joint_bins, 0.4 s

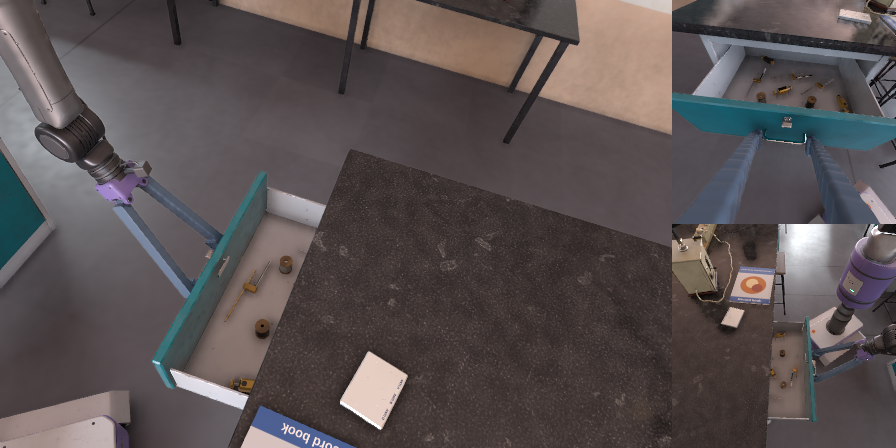R joints -45 55 121 -96 33 -6, 619 273 750, 46 -31 -83, -56 -83 0, 112. Torso joints 215. Camera 633 -315 1703, 28 54 -80, 94 -30 13

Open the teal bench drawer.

103 127 132 147 129 135 139 128
